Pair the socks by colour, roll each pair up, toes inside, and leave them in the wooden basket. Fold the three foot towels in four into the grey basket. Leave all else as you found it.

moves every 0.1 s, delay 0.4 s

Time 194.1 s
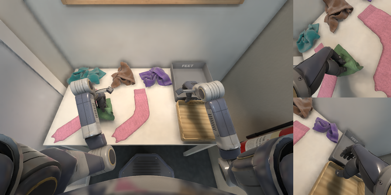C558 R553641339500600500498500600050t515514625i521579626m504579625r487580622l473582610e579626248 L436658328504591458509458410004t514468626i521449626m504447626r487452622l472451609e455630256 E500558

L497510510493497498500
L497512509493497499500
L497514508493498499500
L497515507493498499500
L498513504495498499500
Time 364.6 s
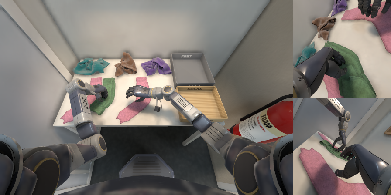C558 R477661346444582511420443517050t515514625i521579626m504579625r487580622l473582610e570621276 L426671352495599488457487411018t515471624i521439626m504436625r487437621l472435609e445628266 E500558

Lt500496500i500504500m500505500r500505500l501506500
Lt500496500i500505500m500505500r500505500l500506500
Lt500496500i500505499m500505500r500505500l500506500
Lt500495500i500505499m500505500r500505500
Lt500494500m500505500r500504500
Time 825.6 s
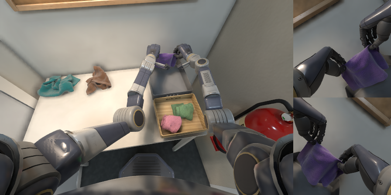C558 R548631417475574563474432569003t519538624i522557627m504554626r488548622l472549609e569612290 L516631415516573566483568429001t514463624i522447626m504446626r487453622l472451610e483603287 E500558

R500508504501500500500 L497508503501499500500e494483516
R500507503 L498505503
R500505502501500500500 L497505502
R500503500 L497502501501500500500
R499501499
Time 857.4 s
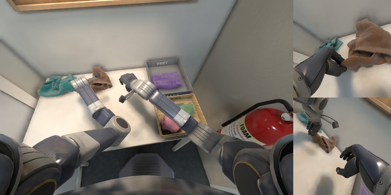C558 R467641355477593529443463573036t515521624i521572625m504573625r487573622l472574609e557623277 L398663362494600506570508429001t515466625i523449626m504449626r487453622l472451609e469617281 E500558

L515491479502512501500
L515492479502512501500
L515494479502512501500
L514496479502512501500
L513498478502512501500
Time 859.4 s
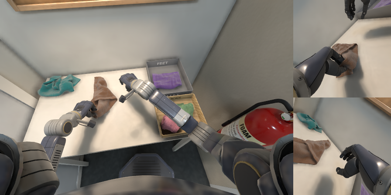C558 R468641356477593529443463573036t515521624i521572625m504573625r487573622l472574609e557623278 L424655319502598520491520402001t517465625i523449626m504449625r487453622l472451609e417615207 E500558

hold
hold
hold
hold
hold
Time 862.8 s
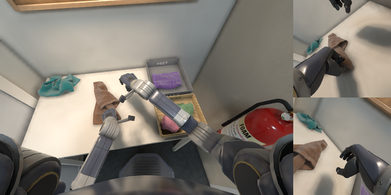C558 R467641356477593529443463573036t515521624i521572625m504573625r487573622l472574609e557623278 L452669315496600508540509409001t516465625i523449626m504449625r487453622l472451609e439625211 E500558

Lt500505500i499494499r500494499l501494499
Lt500501500
hold
Lt500499500r500499500
hold
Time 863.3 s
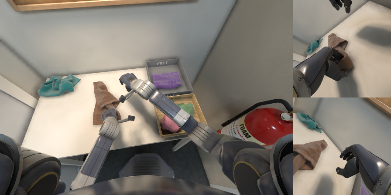C558 R467641356477593529443463573036t515521624i521572625m504573625r487573622l472574609e557623278 L452669315496600508540509409037t515480624i521427626m504429625r488429622l472426609e439625211 E500558

L501499499
L502499499
L502499499
L502499499
hold
L501499499
L501499499
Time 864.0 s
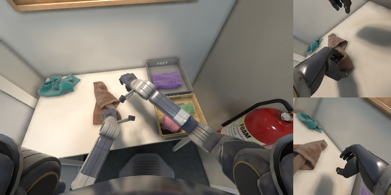C558 R467641356477593529443463573036t515521624i521572625m504573625r487573622l472574609e557623278 L452669315496600508540509409040t515481624i521426625m504426626r487425621l472423609e439625211 E500558

hold
L501499499
hold
hold
hold
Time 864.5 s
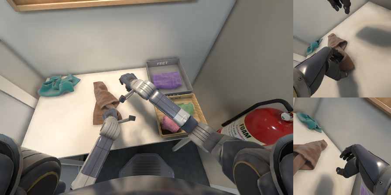C558 R467641356477593529443463573036t515521624i521572625m504573625r487573622l472574609e557623278 L453669315496600508540509409040t515481624i521426625m504426626r487425621l472423609e439625211 E500558

L500493498501501500500
L500485498502503501500
L498479497503506501500
L496476497504508501500
L491477499504509501500
L486479501503510501500
L479481503502511500500
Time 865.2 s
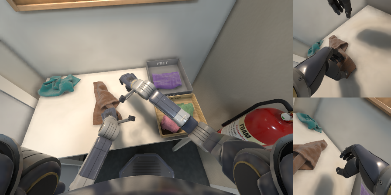C558 R467641356477593529443463573036t515521624i521572625m504573625r487573622l472574609e557623278 L453665314496599510536511407040t515481624i521426625m504426626r487425621l472423609e439624210 E500558

L472483505502511500500
L467485506502511501500e495500501
L464487506502511501500e493501504
L464489505503511500500e495503507
L465492504503511500500e497505509
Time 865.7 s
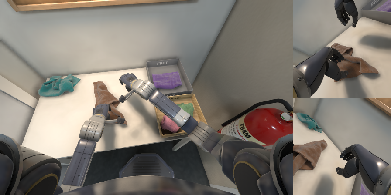C558 R467641356477593529443463573036t515521624i521572625m504573625r487573622l472574609e557623278 L445653315498599516518516403040t515481624i521426625m504426626r487425621l472423609e437621206 E500558

L466494503502510500500e497507513
L467496502501510500500
L468497501500511501500
L468497500500511501500e499510527
L468499499500511500500e481501518
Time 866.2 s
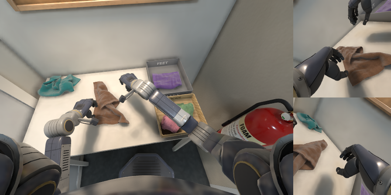C558 R468641356477593529443463573036t515521624i521572625m504573625r487573622l472574609e557623278 L427648318500598520500520402040t515481624i521426625m504426626r487425621l472423609e435622208 E500558

L467499499500511500500e463492507
L467497499501510501500e458488502
L470497499501508500500
L477498499501506500500
L484498500500505501500
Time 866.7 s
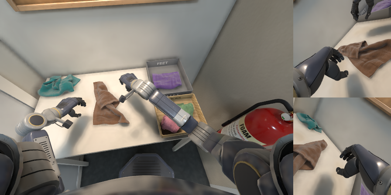C558 R467641355477593529443463573036t515521624i521572625m504573625r487573622l472574609e557623278 L408647319505598519477520405040t515481624i521426625m504426626r487425621l472423609e431626219 E500558

L492499499500503501500
hold
hold
L501499499
R501500498t500496500i500505500m500504500r500504500l500505500
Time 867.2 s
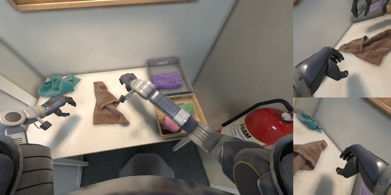C558 R468641356477593529443463573036t515521624i521572625m504573625r487573622l472574609e557623278 L395646319508598519465521409040t515481624i521426625m504426626r487425621l472423609e413620220 E500558

R500501495499501500500t500495500m500505500r500505500 L504501499
R500503491498504499500l500504500 L507503499499500500500
R500504486497507499500 L511504499498501501500
R500505482496509499500 L514505499498502501500
R500508479495510498500 L516506498498502501500
R500508478495510498500 L516507499498501501500
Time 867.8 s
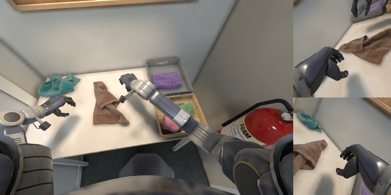C558 R468641355477593529443463573040t515519624i521575625m504575625r487575622l472577609e557623277 L395646319507598519464521409040t515481624i521426625m504426626r487425621l472423609e413620220 E500558

R500508478495511499500 L516508499498501501500
R500508478495511499500 L517507499498502501500
R500508478495511498500 L517507499498502501500
R500508478495511498500 L517507498497501501500e510504502
R500509478495511498500 L516507498497501501500
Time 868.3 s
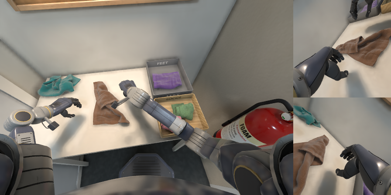C558 R467646345484596524455471585046t515517624i521577625m504578625r487578622l472580609e553626272 L402650319506599515462516409040t515481624i521426625m504426626r487425621l472423609e416621220 E500558

R500509479495511498500 L517508499498502501500
R500508479495510498500 L516508499498502501500
R500508478495510498500 L516507499498502501500
R500509478495511498500 L517507499498501502500
R500508479495511498500 L517507498498501502500
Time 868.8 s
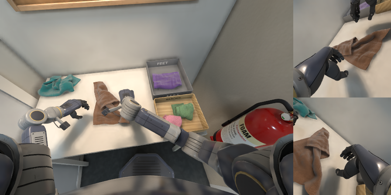C558 R467651333491598518474481595046t515517624i521577625m504578625r487578622l472580609e549627269 L411655318505599510459511410040t515481624i521426625m504426626r487425621l472423609e420623221 E500558

R500507480495510499500 L516507498498502501500
R500507481495509499500 L514507499498502501500
R500506485496507499500 L511505499498501501500
R500504489497505499500 L508503499
R501502494 L505501499
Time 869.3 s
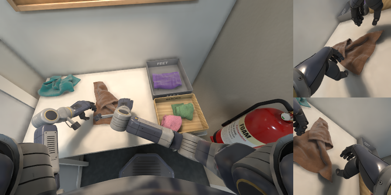C558 R467656322498600509494490599046t515517624i521577625m504578625r487578622l472580609e544627269 L419659318503600506456507410040t515481624i521426625m504426626r487425621l472423609e424625220 E500558

R501500498500501500500
R501499499
R501499499500500500500
L501500499
R500502499 L501502499500501500500
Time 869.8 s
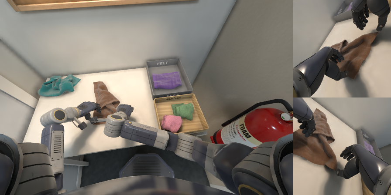C558 R467659314500600503506497600046t515517624i521577625m504578625r487578622l472580609e541626269 L424662318502600504454504411040t515481624i521426625m504426626r487425621l472423609e425625221 E500558

R500505499500499500500 L501504499
R499509499 L501506499500501500500
R499511499500499500500 L501507499500502500500
R499512499 L501509499
R499513499500498500500 L500510500500502500500
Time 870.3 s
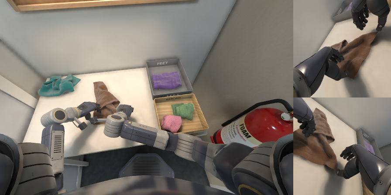C558 R467659314500600503506497600046t515517624i521577625m504578625r487578622l472580609e541626269 L424663318502600504454504412040t515481624i521426625m504426626r487425621l472423609e425625221 E500558

R498514499 L500510500500502500500
R499514499500499500500 L501510499500502500500
R499513498500499500500 L501510499500502500500
R499511498500499501500 L501509500
R499509499500499501500 L501506500500501500500
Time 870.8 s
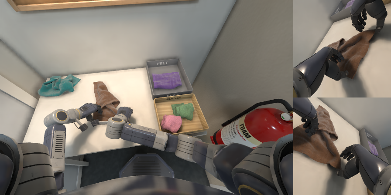C558 R466666314500600503503497600046t515517624i521577625m504578625r487578622l472580609e541627268 L424668318502600503451504413040t515481624i521426625m504426626r487425621l472423609e425625221 E500558

R500507499500499500500 L501504499
L501502499
hold
hold
Rt500506500i500496500m500495500r500495500l500496500 Lt501495500i500505500m500506500r500505500l500506500
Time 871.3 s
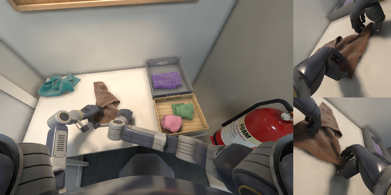C558 R465673314500600503502497600045t515517624i521577625m504578625r487578622l472580609e542627267 L424673318502600503448504414040t515481624i521426625m504426626r487425621l472423609e425625222 E500558

hold
Rm500495500r500495500l500496500 Li500505500m500506500r500505500l500505500
Rt500504500i500496500m500495500r500495500l500496500 Lt500495500i500505500m500506500r500505500l500505500
Rt500503500m500495500r500495500l500496500 Li500505500m500506500r500505500l500505500
Rt500503500i500496500m500495500r500495500l500496500 Lt500495500i500505500m500506500r500505500l500505500
Rt500503500i500496500m500495500r500495500l500495500 Lt500495500i500505500m500506500r500505500l500505500
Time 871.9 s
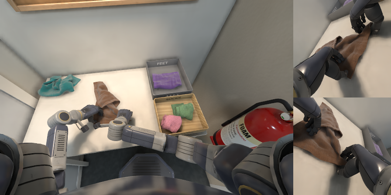C558 R464673314500600503501497600038t515521624i521575625m504573625r487574622l472576609e541627267 L424673319502600503448503414033t515478624i521430625m504431626r487429621l472429609e425625222 E500558

Rt500503500i500496500m500495500r500495500l500495500 Lt500494500i500505500m500506500r500505500l500505500
Rt500504500i500496500m500495500r500494500l500494500 Lt500494500i500505500m500506500r500505500l500505500
Rt500504500i500496500m500495500r500494500l500494500 Lt500494500i500505500m500506500r500505500l500505500
Rt500504500i500496500m500494500r500494500l500494500 Lt501494500i500505500m500506500r500505500l500505500
Rt500504500i500496500m500494499r500494500l500494500 L500502499t501493500i500505500m500506500r500505500l500505500
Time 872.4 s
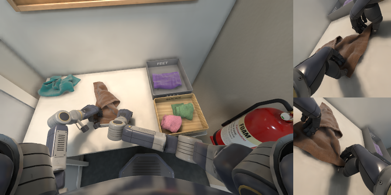C558 R464673315500600504501496600028t515526624i521572625m504566625r487566622l472569609e541627267 L424673319502600503448503414020t515474625i521437625m504439626r487437621l472436609e425625222 E500558

Rt500504500i500496500m500494499r500494500l501494500 Lt501493500i500506500m500506500r500505500l500505500
Rt500504500i500496500m500494499r500494500l501494500 Lt500492499i500506499m500506499r500505500l500505500
Rt500504500i500496500m500495500r500494500l500494500 Lt500496499i500507499r500505500l501505500
Rt500504500i500496500m500495500r500494500l500494500 Li500507499m500502499r500505500l501505500
Rt500505500i500496500m500495500r500495499l500494500 Lt501493499i500504499m500503499r500504500
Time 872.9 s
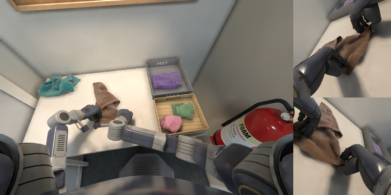C558 R464673315500600504501496600016t515532624i521567625m504558625r487556622l472560610e541627267 L424673319502600503448504414005t515467625i521444626m504448626r487445622l472444609e425625222 E500558

Rt499505500i500495500m500494499 Lt501486497i500505498m501504498
Rt499506500i500495500m500494499 Lt502480494i499508497m501506497
Rt499507499i500495500 Lt502476491i499511495m501508496
Rt499508499i500495500m500498499
R501503498t499504499i500494500
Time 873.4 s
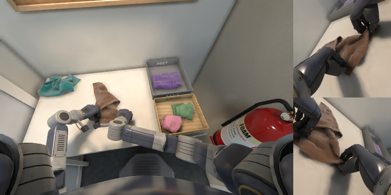C558 R464673315500600504501496600005t516537625i521562625m504552626r487548622l472550610e541627267 L424672319502600503448504414003t514467626i521448626m504450626r487452622l473451609e425625222 E500558

Ri500493500
Rt500507498i500496499m501496498
Rt500514496i500493497m501494498
Rt501521493i499491496m501492497
Rt501523491i499489495m501491496
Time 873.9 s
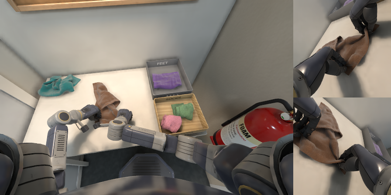C558 R464672315500600503501497600001t516538626i521557627m503552627r487547621l473549610e541627268 L424673319502600503448504414002t515465625i522447626m504449627r487453622l473452609e425625222 E500558

hold
Rt501521492
Ri499489496
hold
hold
hold
